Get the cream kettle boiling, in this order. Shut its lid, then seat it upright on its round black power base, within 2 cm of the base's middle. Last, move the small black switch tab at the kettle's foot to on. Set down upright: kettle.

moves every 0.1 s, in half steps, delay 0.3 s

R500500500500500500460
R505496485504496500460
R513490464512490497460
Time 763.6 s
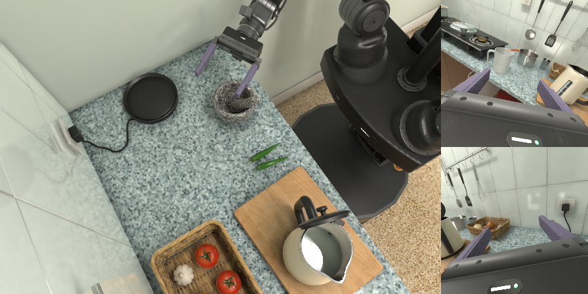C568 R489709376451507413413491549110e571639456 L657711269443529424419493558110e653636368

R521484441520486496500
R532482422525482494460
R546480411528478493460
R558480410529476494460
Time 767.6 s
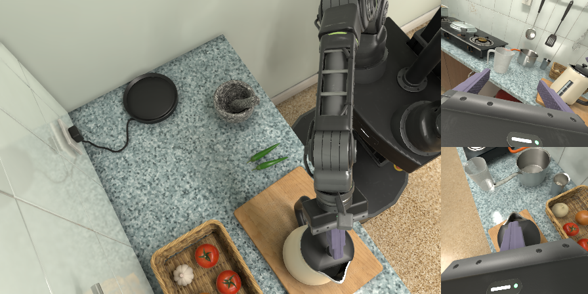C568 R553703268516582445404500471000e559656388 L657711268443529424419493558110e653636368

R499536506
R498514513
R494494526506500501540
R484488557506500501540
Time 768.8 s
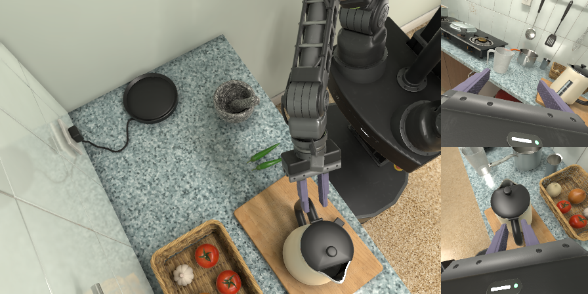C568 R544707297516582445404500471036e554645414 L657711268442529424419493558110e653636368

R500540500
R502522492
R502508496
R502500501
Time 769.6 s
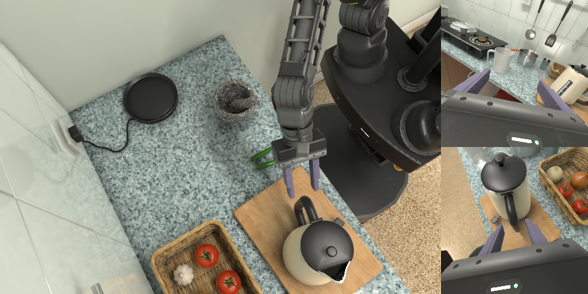C568 R541719307516582445404500471050e553643423 L657711268442529424419493558110e653636368

R511548468
R512558461
R512560461
R511554463500500500489
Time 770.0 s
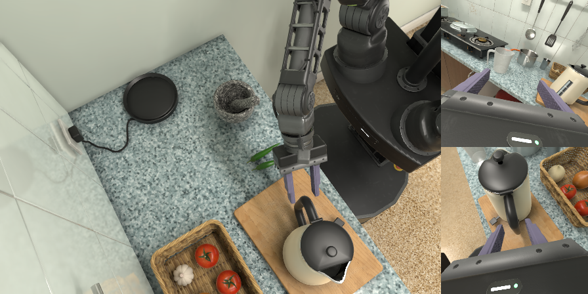C568 R542724303516582445404500471050e552644420 L657711269443529424419493558110e653636368

R509544471
R508534479
R508526484
R504520486
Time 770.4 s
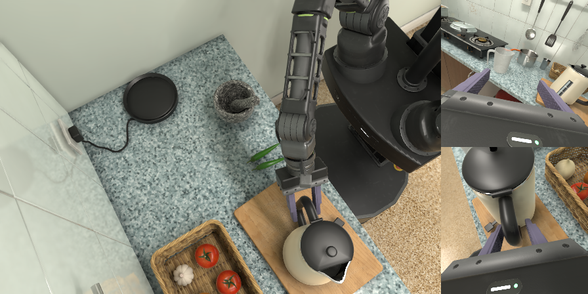C568 R545737294517582446404500471049e549649410 L657711268443529424419493558110e653636368

R501512494
hold
hold
R502496496498500499461
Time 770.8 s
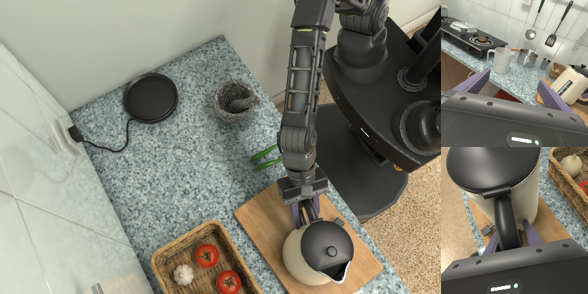C568 R546742291517582446404500471039e548652405 L657711269443529424419493558110e653636368

hold
hold
hold
hold
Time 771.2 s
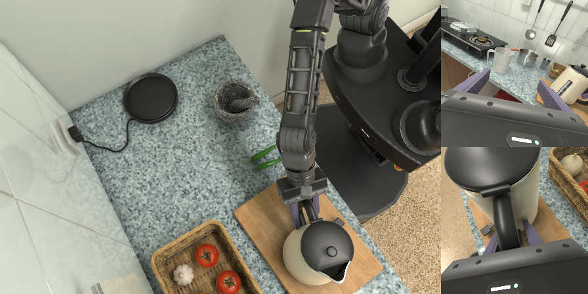C568 R546743291517582446404500471039e548653404 L657711269443529424419493558110e653636368

hold
R502494496
R502476496
R502454496
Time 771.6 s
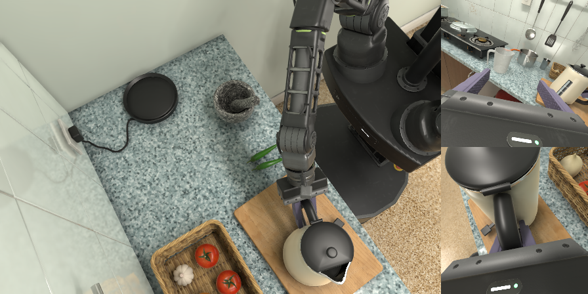C568 R546743291517582446404500471024e548653404 L657711269443529424419493558110e653636368

R501438498496500500500
R504438497
R501450503
hold
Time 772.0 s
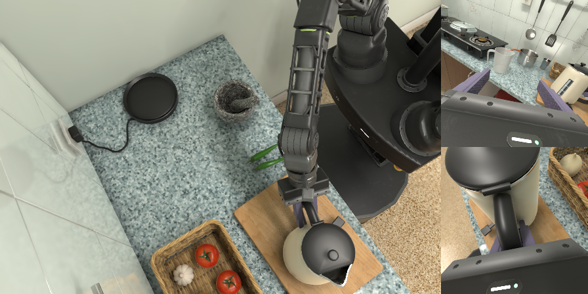C568 R546739291516585449404501471024e550652404 L657711268443529424419493558110e653636368

hold
hold
R500488500490500498500
Re487504509
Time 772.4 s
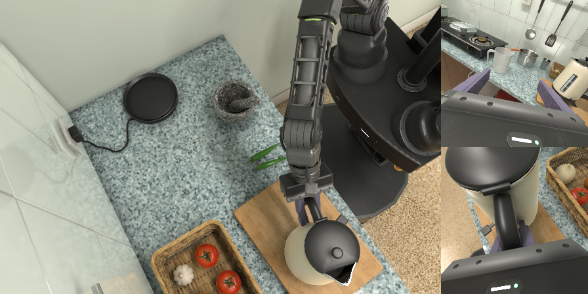C568 R546733291516584448404500471024e552650406 L657711268442529424419493558110e653636368

R501488503490500498500
R503488504490500498500
R494484513490504498500
R478476527492508498500
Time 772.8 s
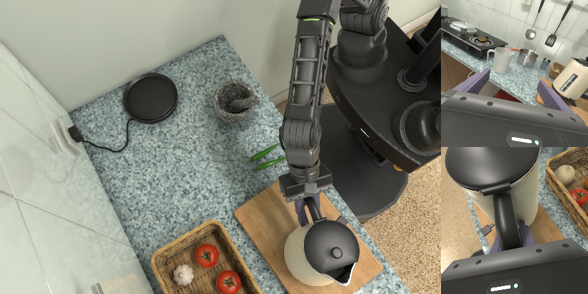C568 R545733291516583447404500471024e551650406 L657711268443529424419493558110e653636368

R460464547493514497500
R448456564493520497500
R439452573492522498500
R437450576494524499500
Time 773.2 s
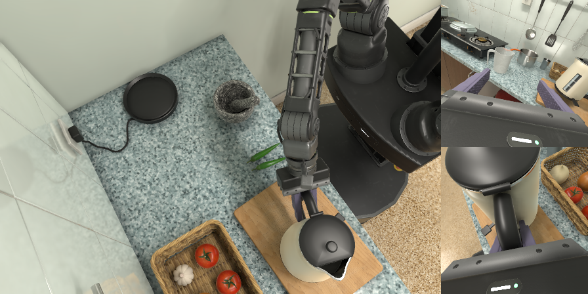C568 R542730295514582445403500475024e551648409 L657711268443529424419493558110e653636368

R436450578495524497500
R436448578492522498500
R436450578492522498500
R436454578494524499500
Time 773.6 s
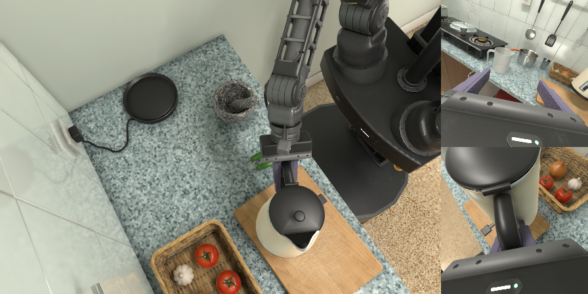C568 R529722311504582443400500493024e555642423 L657711268442529424419493558110e653636368

R434460579494526499500
R434464579493526501500
R432472583493526501500
R432478583493524501500
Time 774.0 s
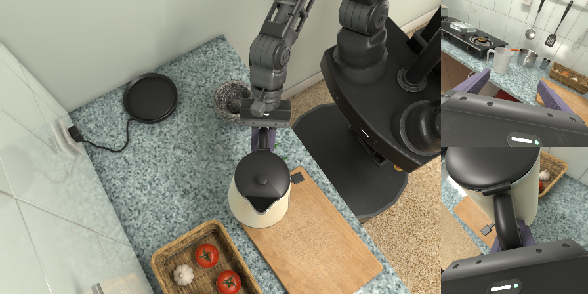C568 R515713328495582444401501511024e560639435 L657711268442529424419493558110e653636368

R431484585493524501500
R432490583493526501500
R435500582495526502500
R434506584495524502500
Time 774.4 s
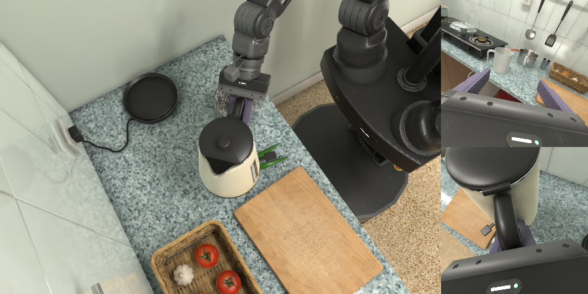C568 R499710346484582446405502530024e565638444 L657711269442529424419493558110e653636368

R435512582495524502500
R434516579494526504500
R436524578494524504500
R438528579494522504500
